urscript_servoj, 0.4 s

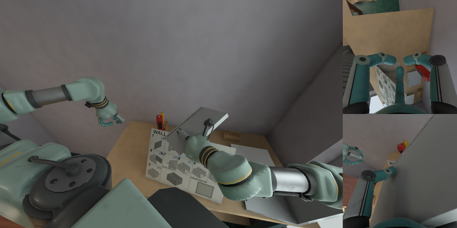R joints 82 6 -92 132 43 -79 -114, 356 217 1151, 39 82 -41, 30 -54 -79, 7, tips 0 -18 146, 3 8 141, -6 7 143. L joints 72 115 -72 127 111 -92 -84, 250 574 1095, 21 18 -96, 56 78 27, 18, tips 0 17 132, 15 -9 132, -15 -9 132. Torso joints 464. Base. Head 39 39. Camera 89 59 1511, 61 49 -63, 63 -78 0
servoj([1.4241, 0.0963, -1.6019, 2.3079, 0.7428, -1.3714, -1.9866]) # right
rq_move(242) # right
set_thumb([0.000, -0.018, 0.146]) # right
set_index([0.003, 0.008, 0.141]) # right
set_middle([-0.006, 0.007, 0.143]) # right
servoj([1.2580, 2.0031, -1.2619, 2.2101, 1.9397, -1.6136, -1.4657]) # left
rq_move(223) # left
set_thumb([0.000, 0.017, 0.132]) # left
set_index([0.015, -0.009, 0.132]) # left
set_middle([-0.015, -0.009, 0.132]) # left
set_torso([0.464])
set_base([0.000, 0.000, 0.0000])
set_head([0.6810, 0.6743])

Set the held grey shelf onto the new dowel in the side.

servoj([1.4266, 0.0985, -1.6021, 2.3096, 0.7437, -1.3719, -1.9887]) # right
rq_move(173) # right
set_thumb([0.000, 0.021, 0.118]) # right
set_index([-0.031, -0.017, 0.091]) # right
set_middle([0.033, -0.018, 0.094]) # right
servoj([1.2555, 2.0000, -1.2586, 2.2115, 1.9401, -1.6172, -1.4598]) # left
rq_move(222) # left
set_thumb([0.000, 0.018, 0.132]) # left
set_index([0.014, -0.008, 0.132]) # left
set_base([-0.002, 0.002, 0.0384])
